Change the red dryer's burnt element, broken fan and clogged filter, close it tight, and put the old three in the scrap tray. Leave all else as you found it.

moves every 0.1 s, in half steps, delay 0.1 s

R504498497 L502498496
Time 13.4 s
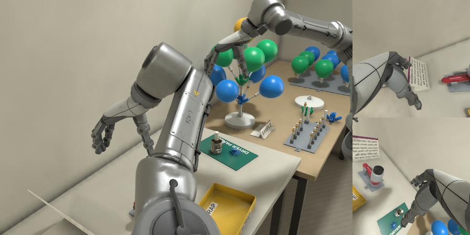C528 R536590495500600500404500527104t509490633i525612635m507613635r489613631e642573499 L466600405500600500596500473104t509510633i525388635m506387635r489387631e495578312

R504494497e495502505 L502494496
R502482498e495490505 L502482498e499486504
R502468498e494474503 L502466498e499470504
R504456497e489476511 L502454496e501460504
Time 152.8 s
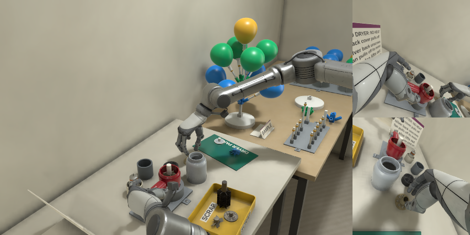C528 R506670506500600500409500460026t515529634i525572636m507572635r489543571e612594518 L476647427526534590596500472055t511498634i516400635m506453580r489456571e518645293

hold
hold
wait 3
R500498498
hold
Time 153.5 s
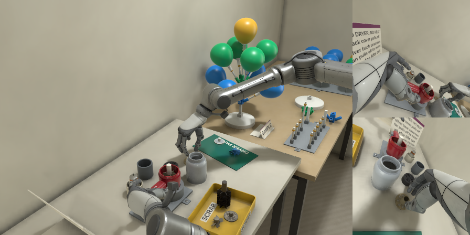C528 R505670506500600500408500460026t515529634i525572636m507572635r489543571e612594518 L476647427527534590596500472055t511498634i516400635m506453580r489456571e518645293

hold
R502498498
hold
R502494498t500502500i500496500m500498500 Le492508503
R502478498t501505500i500493500m500495500
R501456494i500493499m500495500
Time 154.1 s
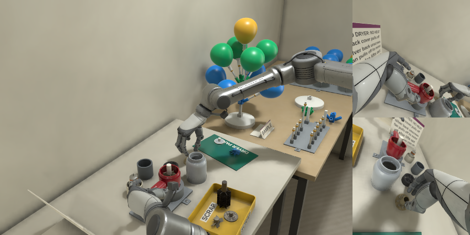C528 R505670506500600500408500460024t515530634i525570636m507571635r489543571e613594518 L476647427527534590596500472055t511498634i516400635m506453580r489456571e517647293

R495432479t501505500i500493499m500495500
R487422458t501504500i500494500m500495500
R476432432t501504500m500495500e471460488
R467450413t501504500i500495500m500494500
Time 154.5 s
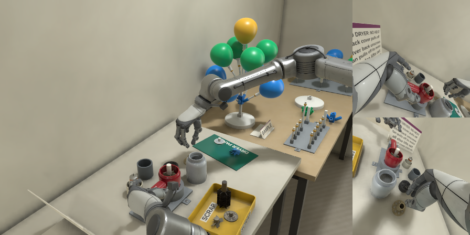C528 R504658501500600500408500460011t516536634i525562635m507565636r489543571e612589519 L476647427526534590596500472055t511498634i516400635m506453580r489456571e517646293

R462458404t501504500i500494500m500494500
R462460402t501504500m500494500
R464460403t501504500m500495499
R466464403t501504500e446480465
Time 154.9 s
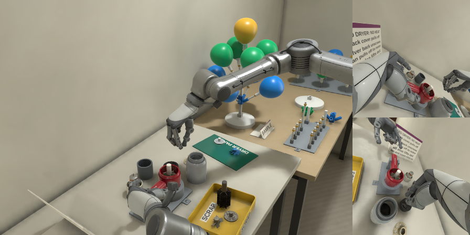C528 R494647479500600500408500460000t517541634i525555636m507557636r489543571e600582512 L476647427527534590596500472055t511498634i516400635m506453580r489456571e517646293

R466472407t501504500m500499500
R468484417t500503499i500497499m500498500
R481510447t501514495i498492497m499493497r500500498
R495528479t502517493i497491496m499491496r500500497
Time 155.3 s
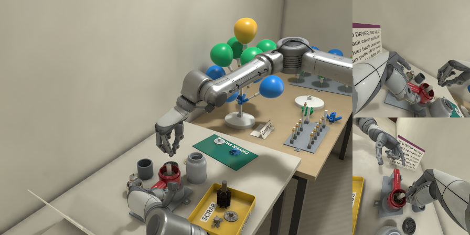C528 R487642460500600500409500460000t517544634i526555636m507555635r489543571e590580505 L476647427526534590596500472055t511498634i516400635m506453580r489456571e517646293

R502524496t501508497i499496498m500496498r500500497
Rt500502499i500498499m500501500r500500497
Rt500501499i500498499m500501500r500500497
Rr500500497
